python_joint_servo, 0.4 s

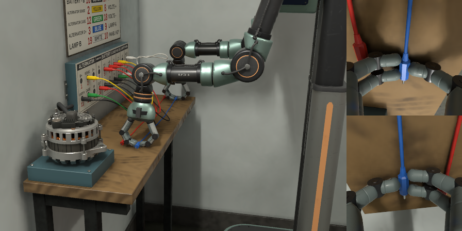R joints 9 4 78 -4 -83 0, 482 -302 -1, 7 -15 -99, 100 0 7, 8, tips 0 -13 128, 12 12 129, -12 11 130. L joints 9 3 78 -6 -83 1, 484 291 0, 7 15 -99, -100 -1 -7, 8, tips 0 13 128, 12 -12 129, -12 -12 130. Torso joints 819. Base. Camera 113 1509 501, 20 -93 -30, -98 -21 1
right.servo_j([0.159, 0.072, 1.362, -0.077, -1.447, 0.006])
right.gripper.move(0.008)
right.move_thumb(0.000, -0.013, 0.128)
right.move_index(0.012, 0.012, 0.129)
right.move_middle(-0.012, 0.011, 0.130)
left.servo_j([0.164, 0.046, 1.357, -0.102, -1.449, 0.018])
left.gripper.move(0.008)
left.move_thumb(0.000, 0.013, 0.128)
left.move_index(0.012, -0.012, 0.129)
left.move_middle(-0.012, -0.012, 0.130)
torso.move(0.819)
base.move(0.000, 0.000, 0.000)

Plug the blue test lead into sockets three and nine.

right.servo_j([0.142, 0.059, 1.472, -0.086, -1.532, -0.016])
right.gripper.move(0.000)
right.move_thumb(0.000, 0.001, 0.119)
right.move_index(0.012, -0.001, 0.123)
right.move_middle(-0.012, -0.002, 0.123)
left.servo_j([0.150, 0.028, 1.460, -0.118, -1.537, -0.010])
left.gripper.move(0.000)
left.move_thumb(0.000, -0.002, 0.119)
left.move_index(0.012, 0.001, 0.123)
left.move_middle(-0.012, 0.001, 0.123)
